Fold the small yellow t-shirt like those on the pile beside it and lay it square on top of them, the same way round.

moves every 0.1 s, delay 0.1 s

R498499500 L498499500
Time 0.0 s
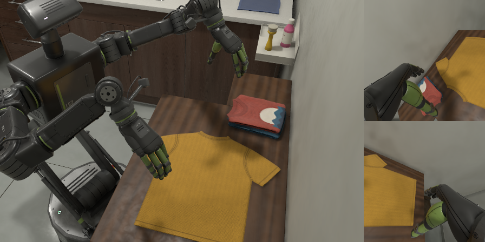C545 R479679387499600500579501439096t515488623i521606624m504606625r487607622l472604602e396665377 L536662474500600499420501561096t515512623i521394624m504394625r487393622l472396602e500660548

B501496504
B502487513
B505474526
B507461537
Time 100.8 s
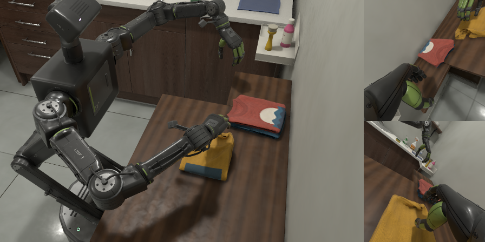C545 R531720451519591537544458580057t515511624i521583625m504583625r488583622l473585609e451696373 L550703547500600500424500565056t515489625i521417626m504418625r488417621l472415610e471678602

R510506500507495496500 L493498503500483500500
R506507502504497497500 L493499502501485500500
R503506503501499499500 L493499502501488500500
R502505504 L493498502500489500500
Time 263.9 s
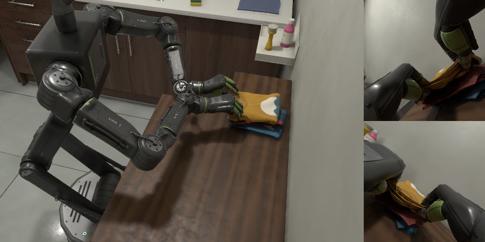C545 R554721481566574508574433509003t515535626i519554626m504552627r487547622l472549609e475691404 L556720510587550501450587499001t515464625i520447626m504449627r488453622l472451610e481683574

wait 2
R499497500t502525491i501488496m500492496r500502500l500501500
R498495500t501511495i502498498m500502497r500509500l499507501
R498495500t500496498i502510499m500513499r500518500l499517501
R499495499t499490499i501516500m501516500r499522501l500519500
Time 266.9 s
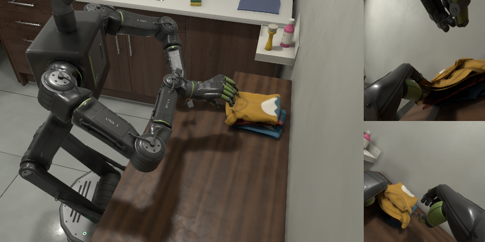C545 R540703475559580503580441504028t515525624i521569625m504569625r487569622l472571609e475684397 L556720510587550501450587499001t515464625i520447626m504449627r488453622l472451610e481683575

hold
hold
hold
Rt515505500i500512501m500505502r500501500
Rt540525492i502539497m500522504r500512502l499504500
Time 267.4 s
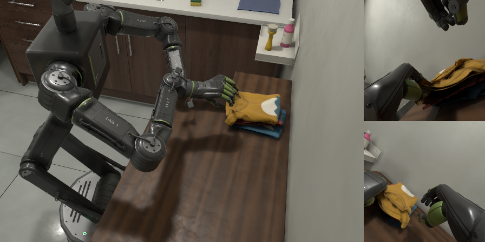C545 R540703475559581503581441504029t518526624i521571625m504570625r487569622l472571609e475684397 L556720510587550501450587499001t515464625i520447626m504449627r488453622l472451610e481683575

Rt550544477i504561483m500555498r498534501l495517498
Rt535558461i505555476m500569483r496559488l491533492
Rt502558455i503534477m500559473r496556479l491539483
Rt488539469i502516485l494530482
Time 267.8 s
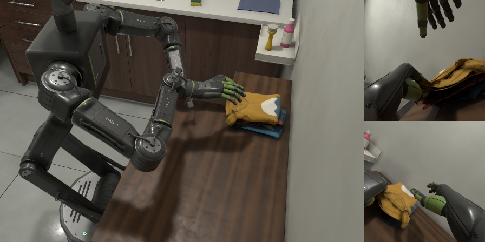C545 R540703475559581503581441504039t569585588i526636605m504642614r483626614l464603602e475684397 L556720510587550501450587499001t515464625i520447626m504449627r488453622l472451610e481683575

Rt489518484
Rt494505497m500503496r500508492l499508493
Rt497501501r500506494l499505494
Rt498500502
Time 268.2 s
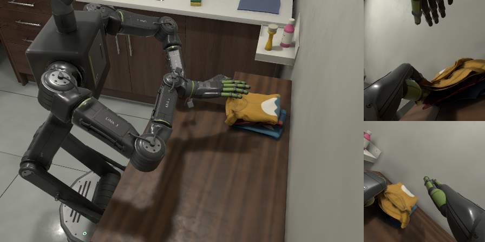C545 R540703475559581503581441504029t557604574i527643597m504653602r483642600l461621587e475684397 L556720510587550501450587499001t515464625i520447626m504449627r488453622l472451610e481683575

Rr500502498
hold
Rl500500501
Rl500500501
R500499499
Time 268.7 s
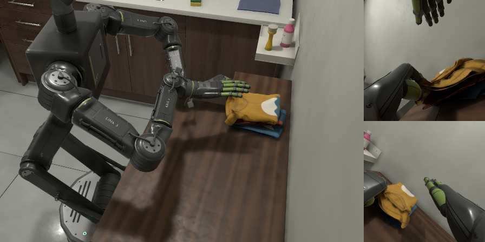C545 R540703475559581503581441504030t556604575i527643597m504654602r483644598l460623585e475684397 L556720510587550501450587499001t515464625i520447626m504449627r488453622l472451610e481683575

R507504498499497502500
R516510496497494504500l500500499
R520513495497493505500e501491494
R520513496497492505500
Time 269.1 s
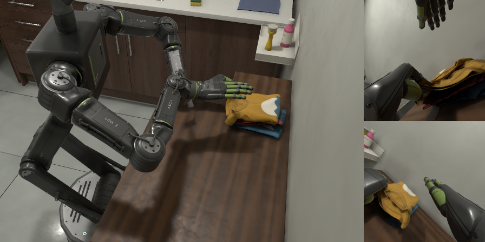C545 R545706475555583504583445511030t556604575i527643597m504654602r483644598l461622586e475682396 L556720510587550501450587499001t515464625i520447626m504449627r488453622l472451610e481683574

R519513496497492505500
R518513496497492505500l500500501
R519513496497492505500
R519513496497492505500l500500501
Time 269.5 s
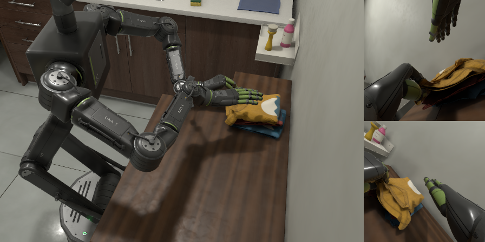C545 R554713473547588506585453523030t556604575i527643597m504654602r483644598l460623585e476679395 L556720510587550501450587499001t515464625i520447626m504449627r488453622l472451610e481683575

R516515498498494504500
R514517501498495502500e505498509
R513518502498496502500
R514518501498496502500l500500499
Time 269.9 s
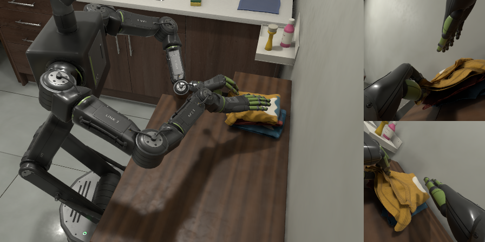C545 R561721473542591506585458533030t556604575i527643597m504654602r483644598l460623586e478677398 L556720510587550501450587499001t515464625i520447626m504449627r488453622l472451610e481683575

R513519501498496502500
R512518501498496502500
R507510501
hold
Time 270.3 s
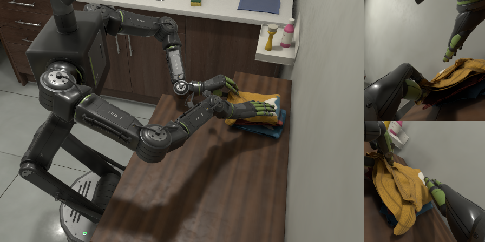C545 R567729473538592506584463539030t556604575i527643597m504654602r483644598l460623585e480678402 L556721510587550501450587499001t515464625i520447626m504449627r488453622l472451610e481683575

hold
R498499499
hold
R499499500
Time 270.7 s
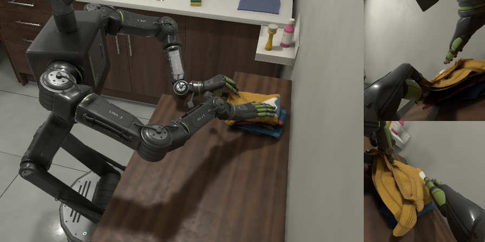C545 R567729473538592506584462539030t556604575i527643597m504654602r483644598l460623585e480678402 L556720510587550501450587499001t515464625i520447626m504449627r488453622l472451610e481683575

hold
R499499501
hold
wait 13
R499503500
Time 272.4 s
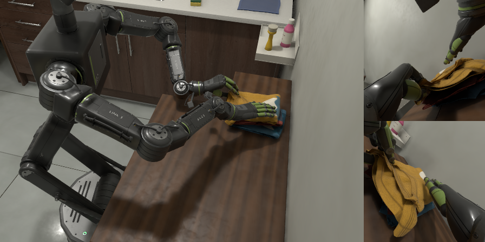C545 R567729473538592506584462539030t556604575i527643597m504654602r483644598l460623585e480678403 L556720510587550501450587499001t515464625i520447626m504449627r488453622l472451610e481683575

R499508501502500501500
R498511501503500501500
R498511501503500501500
R498511501503500501500
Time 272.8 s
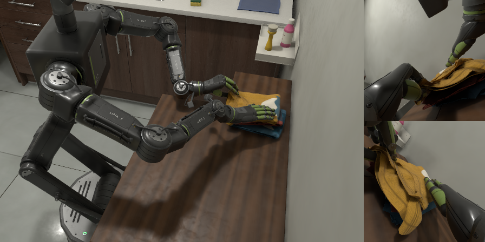C545 R567734474537592509585462538030t556604575i527643597m504654602r483644598l460623585e479682404 L556720510587550501450587499001t515464625i520447626m504449627r488453622l472451610e481683575

R499510501503500501500
R499511500502500501500
R499510501502500501500
R500507501501499501500t500500499m501499501
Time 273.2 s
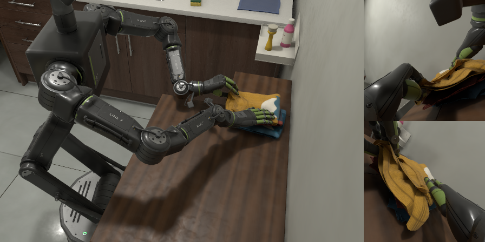C545 R567738475536592513585462536030t555604575i527644596m504655600r483645597l460623585e478685405 L556720510587550501450587499001t515464625i520447626m504449627r488453622l472451610e481683575

R501504501500498501500
R503503501500497501500m501498503
R503502501499497501500m501498503r499499502
R502502501499497501500t501500501
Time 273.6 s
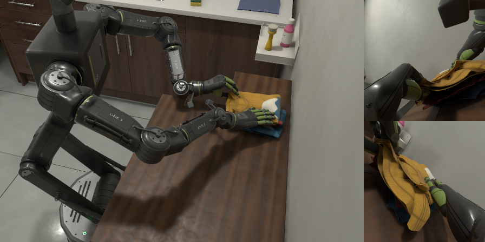C545 R568739475536592515583461539030t555604574i527644596m504655601r483645597l460623585e479684406 L556720510587550501450587499001t515464625i520447626m504449627r488453622l472451610e481683574

R502502501499497501500m501497503
R502502502499497502500i500498502
R503502502499497502500
R502502502499497501500
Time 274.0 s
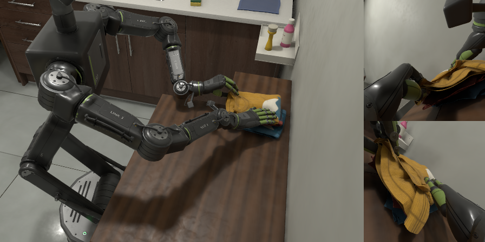C545 R570739475535592517582461543030t556604574i527643596m504654601r482645598l460623585e480682407 L556720510587550501450587499001t515464625i520447626m504449627r488453622l472451610e481683574

R502501502499497501500i500499502
R500495502m501497503e507484504
R499488501e507482501
R498484500m501498502e506483499
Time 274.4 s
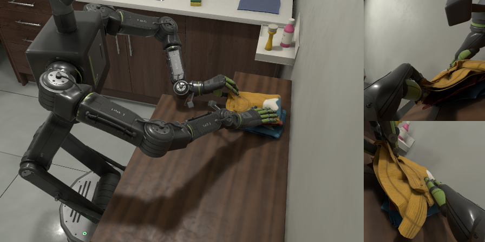C545 R571737476535592517581461545028t556604574i527643598m505652604r482645598l460623585e482678407 L556721510587550501450587499001t515464625i520447626m504449627r488453622l472451610e481683574

R498482500i500500499m501500500e504486498
R498481500m500502498r500500499
R498483500m499502498
R498490500i500501499
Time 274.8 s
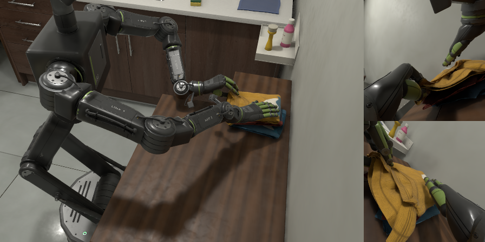C545 R571729476534592517581462545029t556604574i527643597m505653603r482644598l460623585e482673405 L556720510587550501450587499001t515464625i520447626m504449627r488453622l472451610e481683575

hold
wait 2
L499498500t502483494i500511496m500505497r499498500l500498500
L499497500t501496497i501499499m499494498r499489501l499493501
L499496500t501509499i501486500m500484500r499479500l499481501
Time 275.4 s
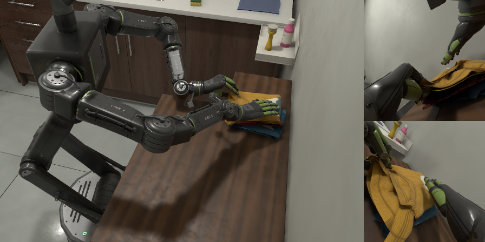C545 R571729476534593517581462545029t556604574i527643597m504653602r482645597l460623585e482672405 L556720510587550501450587499002t515464625i521447626m504448627r487452622l472450610e481683575

L498496500t500514499i500481499m500480500r499478500l500480500
L498496500t500516500i500482499m500484500r501485499
L499496500t500509500i500491499m500493499l501493499
L499497499i500498500l501495499e503496498
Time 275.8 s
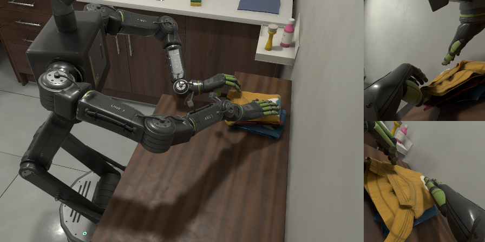C545 R571729476534593517581462545029t556604574i527643597m504653602r482645597l460623585e482672405 L556719510587550501450587499034t515477624i521428625m504428626r487429622l472429610e481683575

L499497499
L499497499
R499498499 L498497500
L498496500t500499500
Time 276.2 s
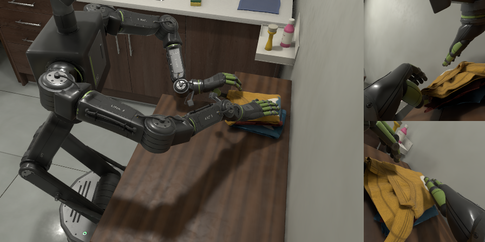C545 R571729476534593517581462545029t556604574i527643597m504653602r482645597l460623585e483672405 L556718510587550501450587499037t515479624i521428625m504427625r488427621l472425609e481681575

L498496500
L495497500
L492498500
L490499501
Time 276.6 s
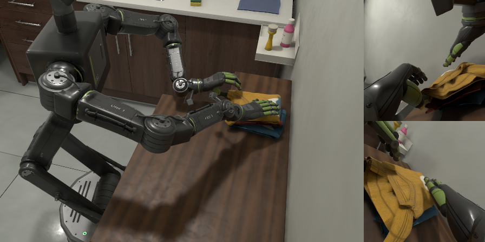C545 R571729476534593517581462545029t556604574i527643597m504653602r482645597l460623585e483672405 L555717510587550501450587499036t515479624i521428625m504427625r488427621l472425609e481681576

L489499501
L490499501500501500500
L490498500
L490498500500501500500
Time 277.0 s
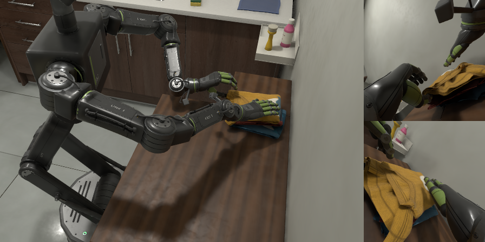C545 R571729476534593517581462545029t556604574i527643597m504653602r482645597l460623585e483672405 L551717511587550500450587500036t515478624i521428625m504427625r488427621l472425609e480682578

L490498500
L490499501
L490499500500501500500e500498501
L490498500
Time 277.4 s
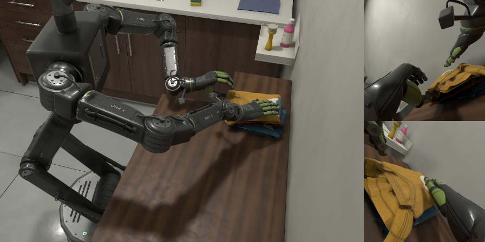C545 R571729476534593517581462545029t556604574i527643597m504653602r482645597l460623585e483672405 L546717511586550499450586500036t515478624i521428625m504427625r488427621l472425609e479682579

L490498500
L490499500
L490498500501502500500
L492493501501504502500
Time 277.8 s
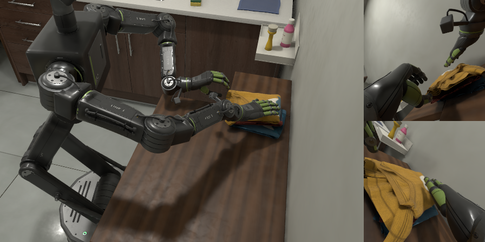C545 R571729476534593517581462545029t556604574i527643597m504653602r482645597l460623585e483672405 L542717511586550498450586501036t515478624i521428625m504427625r488427621l472425609e478682581

L495489501501506505500
L497486500501508507500
L497486500501508507500
L496487500500508507500
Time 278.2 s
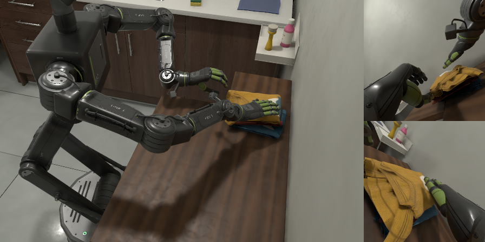C545 R571729476534593517581462545029t556604574i527643597m504653602r482645597l460623585e483672405 L540713511582557491444582508036t515478624i521428625m504427625r488427621l472425609e475675588

L496487500500508507500e494480514
L497486500501508506500e494478514
L497487500501508506500
L497492500
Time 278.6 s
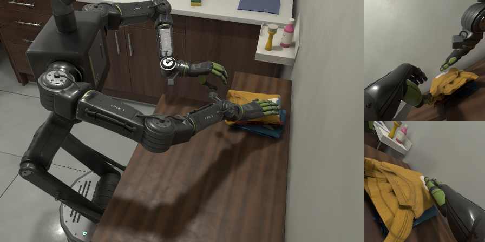C545 R571729476534593517581462545029t556604574i527643597m504653602r482645597l460623585e483672405 L539708511574565482437576516036t515478624i521428625m504427625r488427621l472425609e472666594

hold
hold
L499499499500500500500
R497498499 L501498501500501501500
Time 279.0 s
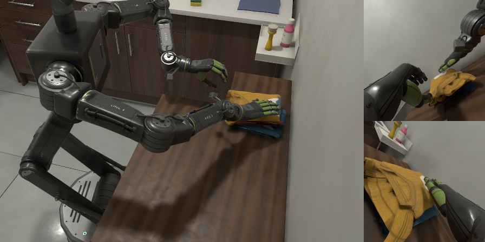C545 R571729476534593517581462545029t556604574i527643597m504653602r482645597l460623585e483672405 L538707511572567481436575517036t515478624i521428625m504427625r488427621l472425609e472666595

R487493498501501498500 L509496510501504502500
R478487496502503496500 L519495519501507502500
R474484495503504495500 L522494522501508503500
R473484495503503495500 L523494523501508503500
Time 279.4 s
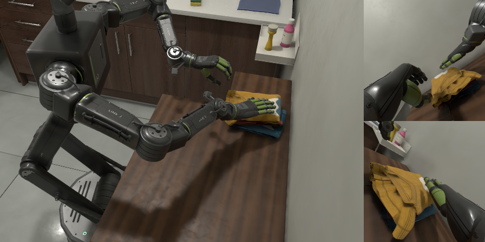C545 R563724475539590518580457541029t556604574i527643597m504653602r482645597l460623585e478677397 L545706517568569475435572524036t515478624i521428625m504427625r488427621l472425609e467661600

R474484494503503495500 L523494523501509503500e490489509
R475484494503503495500 L524494522501509503500
R474484495503503495500 L524494522501509503500
R474487496503503496500 L523495520502509503500
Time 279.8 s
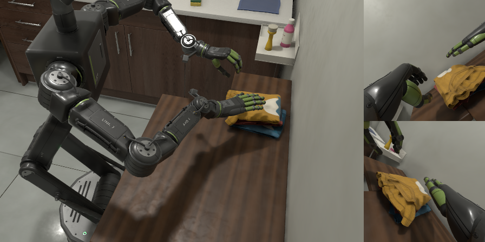C545 R553717473547586520579449535029t556604574i527643597m504653602r482645597l460623585e471682389 L556703527560573468436569534036t515478624i521428625m504427625r488427621l472425609e463659604

R478494496502503496500 L521499511502509502500
R483502497502503496500e491510494 L520504501501509501500
R485506498502503497500e492511496 L520508497501509502500
R485506497501503497500 L521508498502508502500
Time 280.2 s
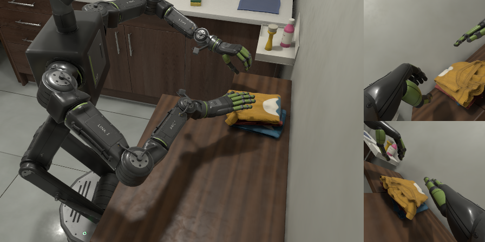C545 R545717472553582521577443529029t556604574i527643597m504653602r482645597l460623585e466687385 L566705530553576462439565544036t515478624i521428625m504427625r488427621l472425609e464670601

R484506497501502497500 L521506498501508501500
R484505497501502497500 L520505498501509500500
R484506497501503497500 L520506498501509501500
R484506498501503496500 L521505497501509501500
